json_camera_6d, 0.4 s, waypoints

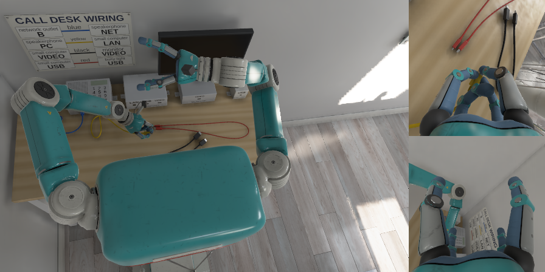R -142 -177 701, -100 -9 -4, 5 -87 49, 126, tips 0 -73 123, 72 0 123, 0 72 123, -72 0 123. L -243 -20 1232, 45 36 82, 89 -25 -38, 0, tips 0 15 124, 5 0 120, 0 17 79, -15 0 123. Base. Camera 1196, 15 -44 -89
{"right": {"position": [-0.142, -0.177, 0.701], "rotation": [0.082, -0.480, -0.873, 0.055, -0.873, 0.485], "gripper": 0.126, "thumb": [0.000, -0.073, 0.123], "index": [0.072, 0.000, 0.123], "middle": [0.000, 0.072, 0.123], "ring": [-0.072, 0.000, 0.123]}, "left": {"position": [-0.243, -0.020, 1.232], "rotation": [-0.068, -0.898, 0.435, 0.889, -0.252, -0.382], "gripper": 0.000, "thumb": [0.000, 0.015, 0.124], "index": [0.005, 0.000, 0.120], "middle": [0.000, 0.017, 0.079], "ring": [-0.015, 0.000, 0.123]}, "base": [0.000, 0.000, 0.000]}

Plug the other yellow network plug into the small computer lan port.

{"right": {"position": [-0.142, -0.177, 0.701], "rotation": [0.081, -0.479, -0.874, 0.055, -0.873, 0.484], "gripper": 0.126, "thumb": [0.000, -0.073, 0.123], "index": [0.072, 0.000, 0.123], "middle": [0.000, 0.072, 0.123], "ring": [-0.072, 0.000, 0.123]}, "left": {"position": [-0.252, -0.025, 1.226], "rotation": [-0.344, -0.863, 0.371, 0.856, -0.450, -0.254], "gripper": 0.000, "thumb": [0.000, 0.016, 0.123], "index": [-0.011, 0.000, 0.109], "middle": [0.000, 0.017, 0.079], "ring": [0.006, 0.000, 0.111]}, "base": [0.001, 0.000, 0.000]}
